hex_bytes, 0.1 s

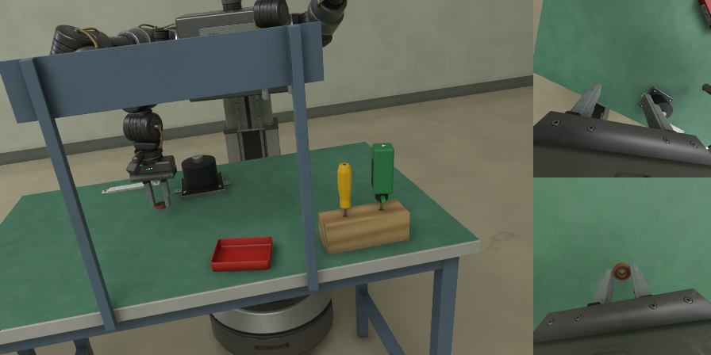R -336 511 1057, 0 100 0, -100 0 0, 29. L 3 292 1231, 0 100 0, -88 0 -47, 72. Base. Camera 575, -4 41 91, 99 10 0

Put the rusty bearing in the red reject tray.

800800800800800800D4B8057F480380080080058E83D80189E
